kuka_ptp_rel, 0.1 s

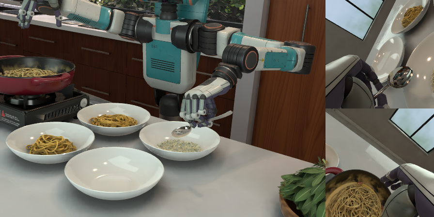R joints 114 36 -72 97 73 -103 65, 560 -130 306, 0 0 -100, 99 -17 0, 93, tips 15 -10 122, 21 103 119, 4 105 123, -13 105 119, -28 101 98. L joints 86 83 -75 98 88 -45 -18, 571 447 116, 31 15 -94, -85 48 -20, 0, tips 18 -32 104, 20 -49 108, 5 -30 90, -9 -33 101, -18 -32 71. Torso joints 353. Camera 1413 921 490, -78 -53 -32, -58 81 5

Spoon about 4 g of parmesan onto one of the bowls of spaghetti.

R: PTP_REL {A1 -0.08, A2 0.07, A3 -0.04, A4 -0.18, A5 -0.09, A6 0.09, A7 -0.15}
L: PTP_REL {A1 -0.06, A2 -0.16, A3 0.04, A4 -0.23, A5 0.44, A6 0.37, A7 -0.85}
